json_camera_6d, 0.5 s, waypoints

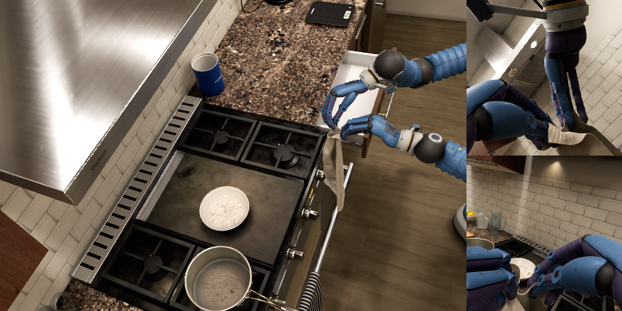R 316 -93 1344, -22 91 36, -97 -23 -1, 0, tips 12 42 143, 23 48 142, 5 52 144, -11 42 138. L 344 -69 1318, -73 14 67, 56 67 49, 0, tips 10 -38 143, 17 -47 144, 4 -47 144, -11 -42 138. Camera 2310, -17 -59 -79
{"right": {"position": [0.316, -0.093, 1.344], "rotation": [-0.075, 0.357, -0.931, -0.973, -0.232, -0.010], "gripper": 0.000, "thumb": [0.012, 0.042, 0.143], "index": [0.023, 0.048, 0.142], "middle": [0.005, 0.052, 0.144], "ring": [-0.011, 0.042, 0.138]}, "left": {"position": [0.344, -0.069, 1.318], "rotation": [0.378, -0.732, 0.566, 0.564, 0.668, 0.486], "gripper": 0.000, "thumb": [0.010, -0.038, 0.143], "index": [0.017, -0.047, 0.144], "middle": [0.004, -0.047, 0.144], "ring": [-0.011, -0.042, 0.138]}}

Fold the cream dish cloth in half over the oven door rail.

{"right": {"position": [0.307, -0.098, 1.342], "rotation": [-0.267, 0.364, -0.893, -0.905, -0.413, 0.102], "gripper": 0.000, "thumb": [0.017, 0.066, 0.138], "index": [0.019, 0.033, 0.135], "middle": [0.005, 0.040, 0.138], "ring": [-0.011, 0.043, 0.138]}, "left": {"position": [0.373, -0.063, 1.301], "rotation": [0.474, -0.708, 0.524, 0.537, 0.703, 0.466], "gripper": 0.000, "thumb": [0.017, -0.066, 0.138], "index": [0.018, -0.028, 0.134], "middle": [0.005, -0.036, 0.138], "ring": [-0.011, -0.043, 0.138]}}
